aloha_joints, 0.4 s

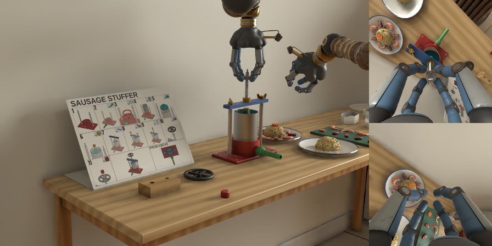R joints 76 -20 -35 109 7 -42 60, 582 -500 248, 70 -37 -61, -41 -91 8, 28, tips 0 -24 179, 24 0 179, 0 24 179, -23 0 179. L joints -7 49 -65 68 43 -93 46, 626 -203 302, -1 0 -100, -95 31 1, 34, tips 0 26 179, 27 0 179, 0 -27 179, -26 0 179. Torso joints 661. Base. Camera -421 1427 591, 62 -75 -24, -77 -64 0
[-0.122, 0.851, -1.139, 1.194, 0.758, -1.620, 0.811, 0.17, 0.000, 0.026, 0.179, 0.027, 0.000, 0.179, 0.000, -0.027, 0.179, -0.026, 0.000, 0.179, 1.335, -0.355, -0.612, 1.901, 0.129, -0.731, 1.056, 0.14, 0.000, -0.024, 0.179, 0.024, 0.000, 0.179, 0.000, 0.024, 0.179, -0.023, 0.000, 0.179, 0.661, 0.000, 0.000, 0.000]

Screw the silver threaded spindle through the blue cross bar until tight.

[-0.171, 0.784, -0.990, 1.197, 0.639, -1.674, 1.571, 0.17, 0.000, 0.026, 0.179, 0.026, 0.000, 0.179, 0.000, -0.027, 0.179, -0.026, 0.000, 0.179, 1.335, -0.355, -0.612, 1.901, 0.129, -0.731, 1.056, 0.14, 0.000, -0.023, 0.179, 0.024, 0.000, 0.179, 0.000, 0.024, 0.179, -0.023, 0.000, 0.179, 0.661, 0.000, 0.000, 0.000]
